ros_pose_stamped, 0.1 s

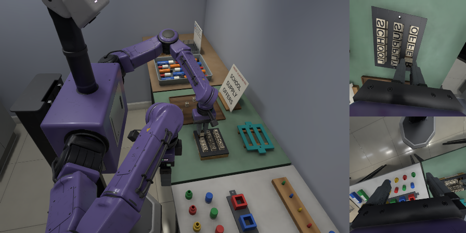R 298 -199 236, 0 0 -100, 0 100 0, 94. L 462 103 73, 0 0 -100, -99 -13 0, 17. Base. Camera 307 -588 819, 3 73 -69, 100 -3 1
right_pose: {position: {x: 0.2982, y: -0.1990, z: 0.2359}, orientation: {x: 0.000, y: -1.000, z: 0.000, w: 0.000}}
right_gripper: {position: 0.0940}
left_pose: {position: {x: 0.4620, y: 0.1032, z: 0.0727}, orientation: {x: -0.751, y: 0.660, z: 0.001, w: 0.000}}
left_gripper: {position: 0.0171}
base: {forward: 0.0000, left: 0.0000, turn_left: 0.000}

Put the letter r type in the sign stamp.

right_pose: {position: {x: 0.2982, y: -0.1989, z: 0.2359}, orientation: {x: 0.000, y: -1.000, z: 0.000, w: 0.000}}
left_pose: {position: {x: 0.4608, y: 0.1030, z: 0.0674}, orientation: {x: -0.752, y: 0.660, z: 0.001, w: 0.000}}
left_gripper: {position: 0.0112}
